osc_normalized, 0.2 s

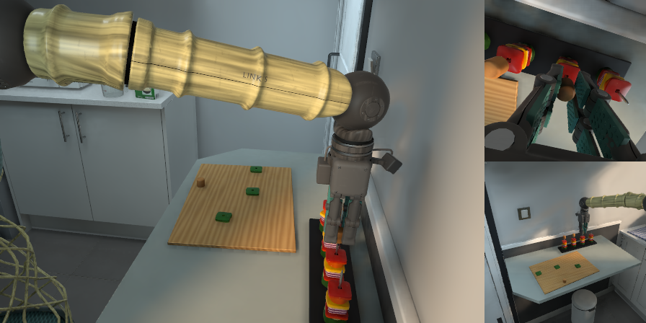R 924 -573 135, 0 1 -100, -37 -93 -1, 18. Camera 637 -1072 525, 20 88 -43, 98 -22 1

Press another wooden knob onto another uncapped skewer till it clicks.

[0.000, 0.000, 0.000, 0.000, 0.000, 0.000, 0.82]
